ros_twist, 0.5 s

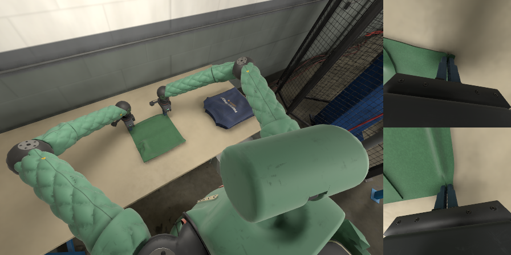R 847 -150 816, 0 1 -100, 100 2 0, 5. L 844 113 816, 0 -1 -100, 100 2 0, 5. Base. Camera 110 204 1828, 43 -37 -82, -54 -83 9

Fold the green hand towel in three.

right_twist: {linear: {x: -0.004, y: 0.001, z: 0.000}, angular: {x: -0.01, y: 0.00, z: 0.00}}
right_gripper: {position: 0.006}
left_twist: {linear: {x: -0.004, y: -0.001, z: 0.001}, angular: {x: 0.01, y: 0.01, z: 0.00}}
left_gripper: {position: 0.006}
cmd_vel: {linear: {x: 0.000, y: 0.000}, angular: {z: 0.000}}
